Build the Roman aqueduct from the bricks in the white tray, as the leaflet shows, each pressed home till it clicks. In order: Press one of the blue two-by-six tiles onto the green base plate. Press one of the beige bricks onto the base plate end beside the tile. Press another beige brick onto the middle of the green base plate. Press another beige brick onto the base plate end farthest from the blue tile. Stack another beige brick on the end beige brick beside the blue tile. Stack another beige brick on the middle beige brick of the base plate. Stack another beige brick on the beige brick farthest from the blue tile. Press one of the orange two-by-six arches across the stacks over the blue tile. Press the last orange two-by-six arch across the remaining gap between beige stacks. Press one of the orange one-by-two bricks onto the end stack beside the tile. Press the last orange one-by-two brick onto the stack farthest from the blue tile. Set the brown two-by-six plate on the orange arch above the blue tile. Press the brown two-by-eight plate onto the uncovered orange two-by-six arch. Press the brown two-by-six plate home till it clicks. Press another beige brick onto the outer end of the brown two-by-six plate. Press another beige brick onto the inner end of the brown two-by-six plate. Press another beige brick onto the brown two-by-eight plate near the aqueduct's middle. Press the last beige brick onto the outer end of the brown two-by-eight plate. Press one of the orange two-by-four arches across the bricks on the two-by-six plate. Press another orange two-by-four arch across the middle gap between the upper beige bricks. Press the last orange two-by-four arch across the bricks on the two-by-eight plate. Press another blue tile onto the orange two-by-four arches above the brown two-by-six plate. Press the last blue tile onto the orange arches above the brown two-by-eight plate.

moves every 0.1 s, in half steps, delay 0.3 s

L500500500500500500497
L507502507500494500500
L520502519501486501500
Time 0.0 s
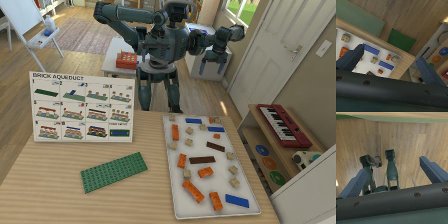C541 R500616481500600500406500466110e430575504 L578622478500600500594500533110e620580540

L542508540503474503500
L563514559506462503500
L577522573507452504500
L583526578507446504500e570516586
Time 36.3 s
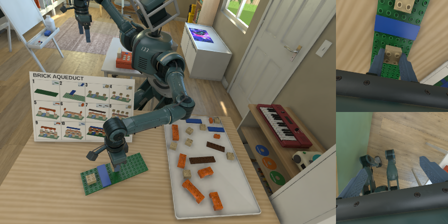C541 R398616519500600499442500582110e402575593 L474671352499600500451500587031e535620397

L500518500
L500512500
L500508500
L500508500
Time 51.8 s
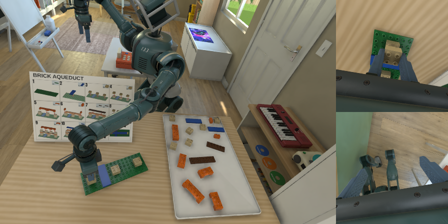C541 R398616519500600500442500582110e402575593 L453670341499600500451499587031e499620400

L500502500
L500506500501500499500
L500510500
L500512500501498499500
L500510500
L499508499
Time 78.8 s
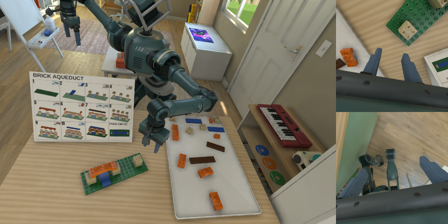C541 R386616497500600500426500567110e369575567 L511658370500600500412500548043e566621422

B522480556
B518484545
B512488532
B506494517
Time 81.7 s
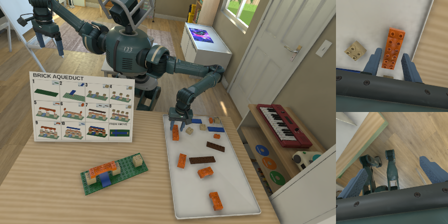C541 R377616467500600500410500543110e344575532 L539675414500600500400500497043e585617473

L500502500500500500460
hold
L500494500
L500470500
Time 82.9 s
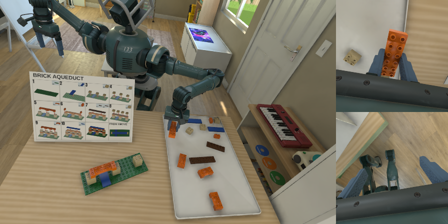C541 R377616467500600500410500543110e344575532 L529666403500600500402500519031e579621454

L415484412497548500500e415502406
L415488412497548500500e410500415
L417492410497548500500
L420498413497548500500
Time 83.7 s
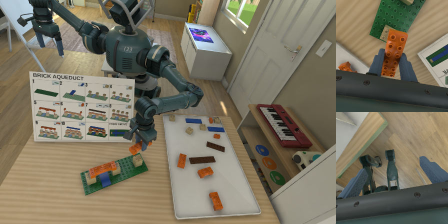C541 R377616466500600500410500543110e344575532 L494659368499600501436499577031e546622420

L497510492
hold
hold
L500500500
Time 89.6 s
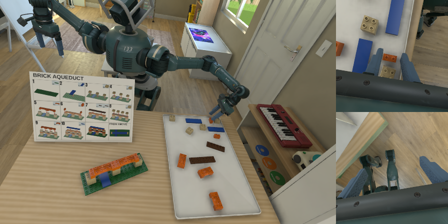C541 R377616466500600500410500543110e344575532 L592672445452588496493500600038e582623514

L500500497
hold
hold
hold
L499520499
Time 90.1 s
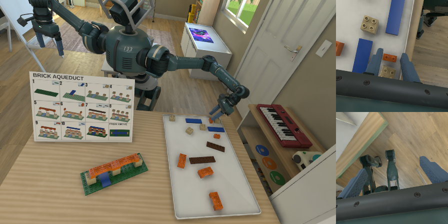C541 R377616466500600500410500543110e344575532 L592672445452588496493500600038e582623513

L497538497
L497534497
L500518500500502500463
L500506500
L500502500
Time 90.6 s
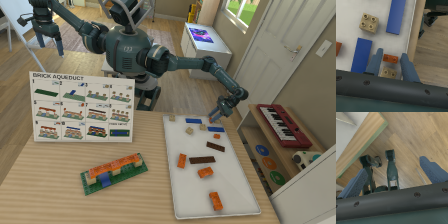C541 R377616466500600500410500543110e344575532 L592676445452588496493500600038e583624513

hold
L500496500
L500470500
L494444497
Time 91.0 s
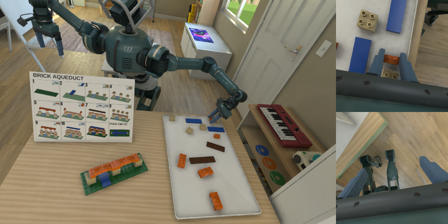C541 R377616466500600500410500543110e344575532 L591678445452588497493500600031e583625513

L475448482500498500500
L452468463501494501500
L429480444501492501500e507502481
L415480433500492500500e506504473
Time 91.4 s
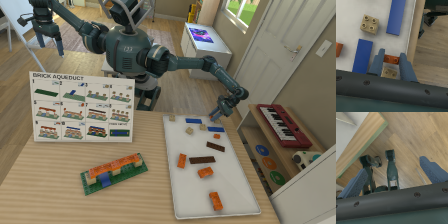C541 R377616467500600500410500543110e344575532 L590670444452588496493500600031e583621513

L407478429499492501500e509502464
L406478428499492501500
L406482428500492500500
L406482428500492500500
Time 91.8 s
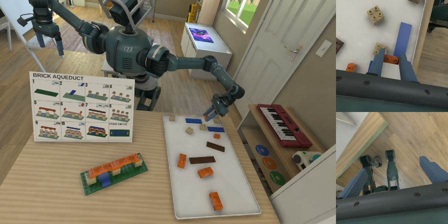C541 R377616466500600500410500543110e344575532 L575666432453588495488500599031e584621507

L406484428499492501500
L406484428499490501500e505502425
L406484428499490501500e500504418
L406486428499492501500e495502410
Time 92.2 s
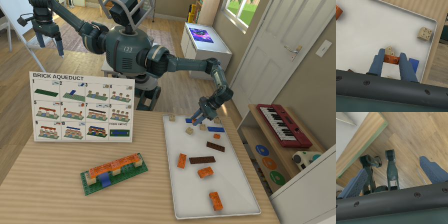C541 R377616466500600500410500543110e344575532 L557662418453588492483499598031e586619498

L406488428500492500500
L406488428500490500500
L406488428500490500500
L406490428499492501500
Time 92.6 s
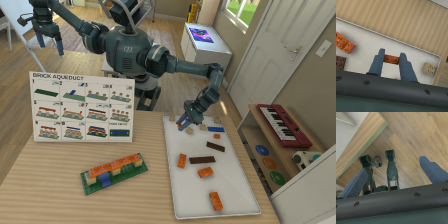C541 R377616466500600500410500543110e344575532 L533658401453588489476499597031e585619474

L406490428497492500500
L406492428497492500500
L406494428500492500500
L406498428500490500500e432504409
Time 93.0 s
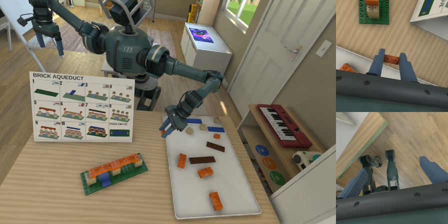C541 R377616466500600500410500543110e344575532 L515656387454588487470499595031e580620458

L406500428499490499500e428500419
L406502428497492500500e421500423
L407506426499492501500e414500428
L407506426499490501500
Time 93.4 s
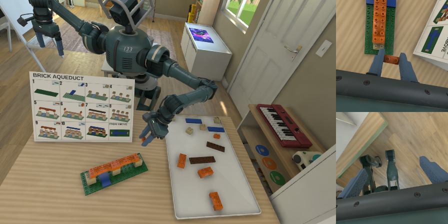C541 R377616466500600499410500543110e344574532 L492655370455588483463499593031e563622433

L407506426499490499500
L409506428499492499500
L413510429497492500500
L420510436497492500500
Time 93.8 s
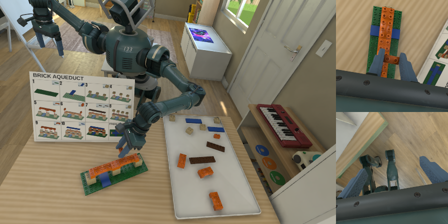C541 R377616466500600500410500543110e344575532 L474656357455587481458499591031e548622422

L438510449499494499500
L458508463499496499500
L481508479
L497506492497498500500
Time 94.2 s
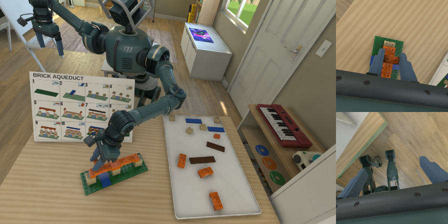C541 R377616466500600500410500543110e344575532 L452658341457588478453499588031e519621411

hold
hold
hold
L501508501
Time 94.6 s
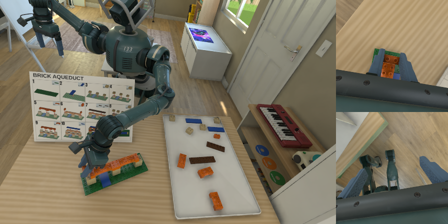C541 R377616466500600500410500543110e344575532 L448660337458587476451500587031e515621411

L502518504499500501500
L501530501
L501538501
L501530501
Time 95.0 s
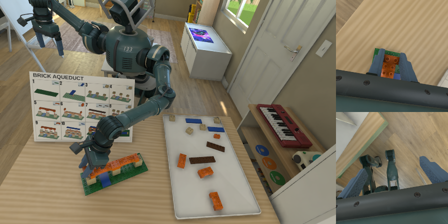C541 R377616467500600500410500543110e344575532 L448661338457587476451500587031e515622411

L504516504
L504508501
L503512500
L503520500
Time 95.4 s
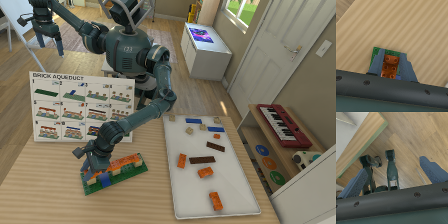C541 R377616466500600500410500543110e344575532 L449667338457587476451500587031e517625411

L503532500501500499500
L504540501503500497500
L504550501
L506552503
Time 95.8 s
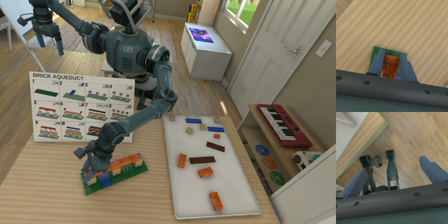C541 R377616467500600499410501543110e344575532 L449668338456586475451500587031e518626411

hold
hold
hold
L503526500504500496500
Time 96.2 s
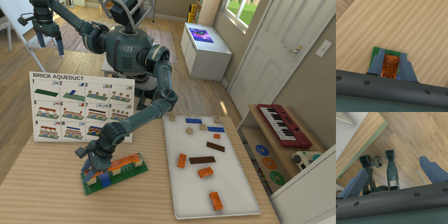C541 R377616467500600499410501543110e344575532 L449668338455586474451501587031e519627412

L501504499501500499500
L501494499500500500500
L501490499
L499488501501500499500
L500494503503500497500
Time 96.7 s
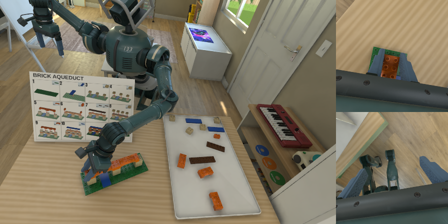C541 R377616466500600500410500543110e344575532 L449668338455586474451501587031e520626412

L500502503
L501506501
L501506501
L500508500
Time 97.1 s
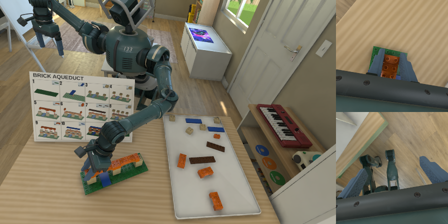C541 R377616466500600500410500543110e344575532 L449667338456587475451500587031e519626412

L501518501
L501528501501500499500
L503538503
L504548504504500496500
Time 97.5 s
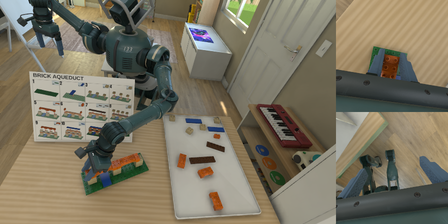C541 R377616467500600500410500543110e344575532 L449668338456586475451500587031e519626412

L504550504
hold
hold
L503526503
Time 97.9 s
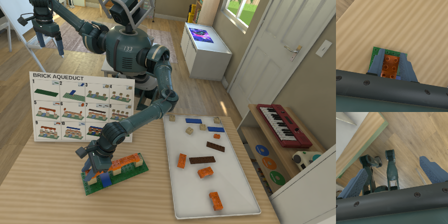C541 R377616467500600499410501543110e344575532 L449668338455585474451501587031e520627412

L500508500504500496512
L500504500
L500502500
hold
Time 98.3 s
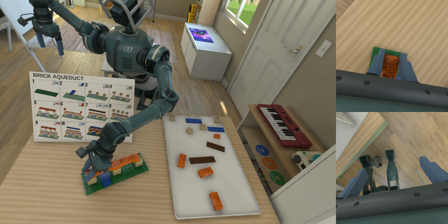C541 R377616467500600500410500543110e344575532 L449668338456586475451500587032e520627412

L500494500
L500474500
L503454503
L527458515501496499500
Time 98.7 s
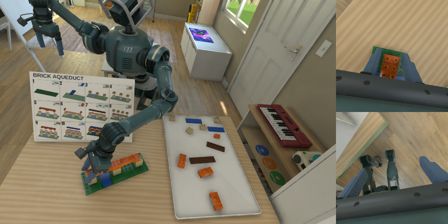C541 R377616466500600500410500543110e344575532 L449668338457587475451500587043e519626412

L556476528504490496500
L583486540505484494500
L599488549505480491500
L608492555507480490500
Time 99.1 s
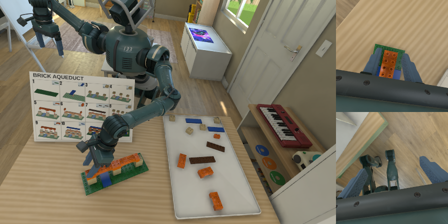C541 R377616466500600500410500543110e344575532 L455660341459587475448500585043e526623413

L609494556508480491500
L609496556510480493500e585488550
L609494556510478493500
L609496556510478493500
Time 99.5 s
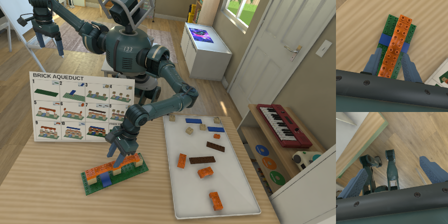C541 R377616466500600500410500543110e344575532 L478658352468591473436501577043e547621421

L609500556510480493500
L609502556510480493500
L609506559510480493500
L609510559510480493500
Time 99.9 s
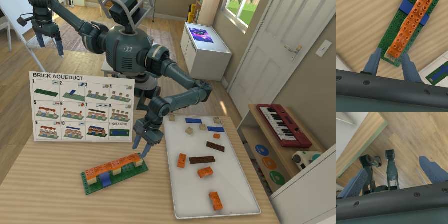C541 R377616466500600500410501543110e344575532 L498657363476594474426500567043e560620430

L608512558511478494500
L608514558511478494500
L608514558511480494500
L608514558511480494500
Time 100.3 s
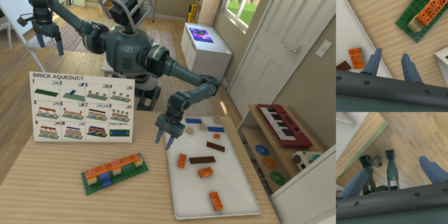C541 R377616466500600500410500543110e344575532 L525659377486596477415500553043e576621449

L606516556511480494500e528506573
L606518556513480495500e522506567
L606518556511480497500e517504566
L605520558511478497500e513500568
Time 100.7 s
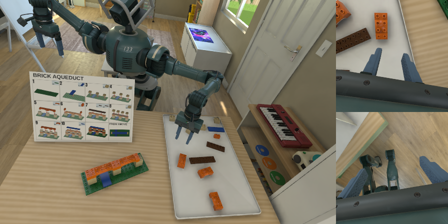C541 R377616467500600500410500543110e344575532 L548662389493598483408500539043e583621466

L605522558511478497500e509500561
L605522558511480497500e507500554
L602522558511480497500e503498549
L595522554510480495500e503498538
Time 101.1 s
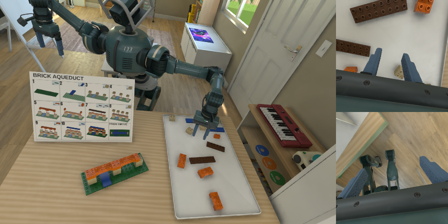C541 R377616467500600500410500543110e344575532 L571666401497600491403499524043e586622480

L585522547508482497500
L562518534507488498500
L540512521506492500500
L520506511
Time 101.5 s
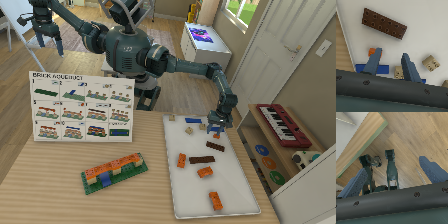C541 R377616466500600500410500543110e344575532 L589671412500600497401500511043e587621487

hold
hold
hold
L499522499
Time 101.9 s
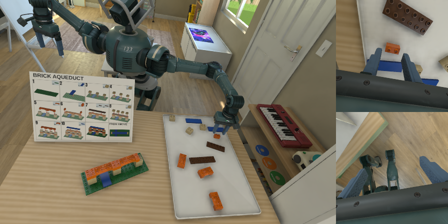C541 R377616466500600500410500543110e344575532 L597673416499600500400499506043e587621490

L499540499500502500500
L500534497
L501518499499502499460
L500506500499500499460
L499502501500500500463
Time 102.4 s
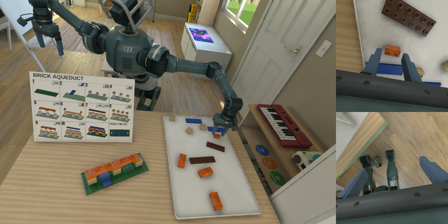C541 R377616466500600500410500543110e344575532 L597678416500600501400500507043e587621490

hold
L500496500
L500472500e500504500
L497448497
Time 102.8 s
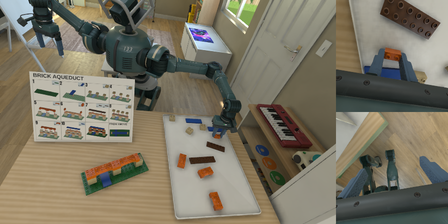C541 R377616466500600500410500543110e344575532 L597679415500600500400500507031e587621490

L474450487500508500500
L448466473500516500500
L425474460500522500500
L410474453500526500500e499504449
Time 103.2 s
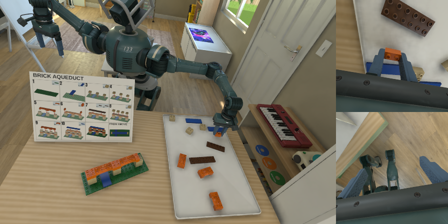C541 R377616467500600500410500543110e344575532 L596672415500600500400500508031e587621489

L399476449500530500500
L398478448500530500500
L397480446501530501500
L397482446500528503500
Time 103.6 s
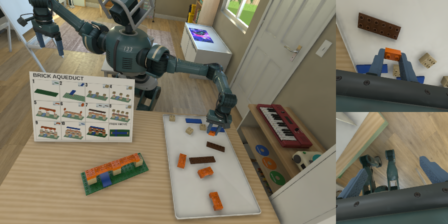C541 R377616467500600500410500543110e344575532 L582667408500600500403500523031e586621483

L398484448499528501500
L398486448499530501500
L397488446500530500500
L397490446500530500500
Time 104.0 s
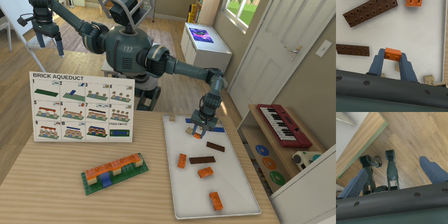C541 R377616466500600500410500543110e344575532 L557662395500600500411500546031e582620462

L397494446500530500500
L397496446499530501500
Re500502500 L397498446499530501500e435496423
L399500446499528501500
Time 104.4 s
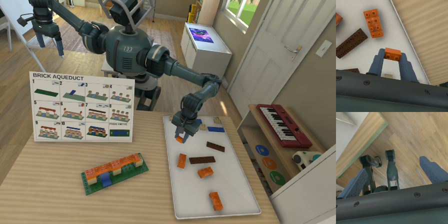C541 R377616466500600500410500543110e344575532 L534660384500600500424500565031e572621443

L402500449499528501500
L411506454500526500500
L431508465499520499500
L454510476497512500500
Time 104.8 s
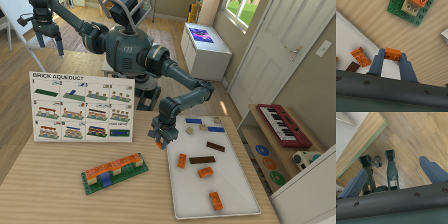C541 R377616466500600500410500543110e344575532 L515659374499600500438499578031e561620431

L478508488499506501500
L493508496
hold
hold
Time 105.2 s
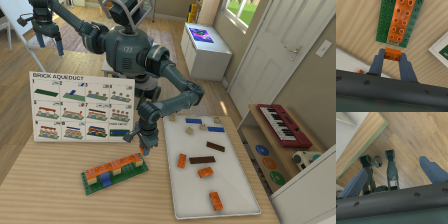C541 R377616466500600500410500543110e344575532 L499661366499600500451500587031e548621421

hold
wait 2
L501500501
hold
hold
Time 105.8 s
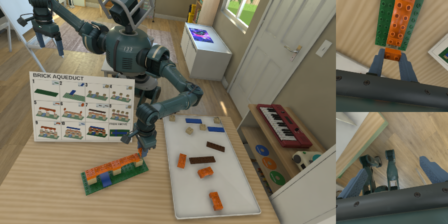C541 R377616466500600500410500543110e344575532 L498662366499600500451499587031e548621421

hold
L499502499501500499500
L496508499503500497500
L497520500
L500532500
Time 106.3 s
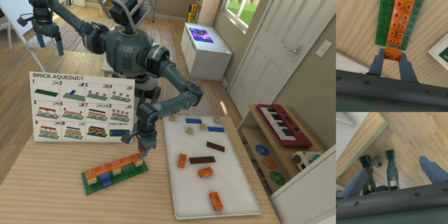C541 R377616467500600500410500543110e344575532 L498662366499600500451499587031e547621421

L499526499
L497514497
L497508497
L499508499
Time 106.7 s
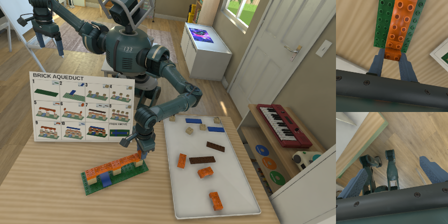C541 R377616466500600500410500543110e344575532 L498667366500600502451499587031e547622421

L500512500
L501518501
L501522501
L501522501501500499500
